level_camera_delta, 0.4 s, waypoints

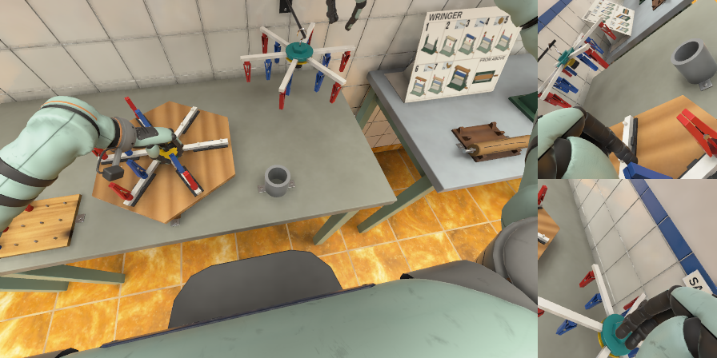R 157 237 513, 0 100 0, -71 0 70, 26, tips 13 20 105, 18 59 105, 3 59 105. L -223 433 293, 3 100 3, -73 4 -68, 9, tips 13 -24 104, 13 -54 105, 6 -36 55. Base. Camera 588, 2 88 48, 100 -2 0

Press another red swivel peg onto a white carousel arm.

R500500500500500500499t500500500i500500500m500500500 L451464491499484501504t500502500i500497500m500500505
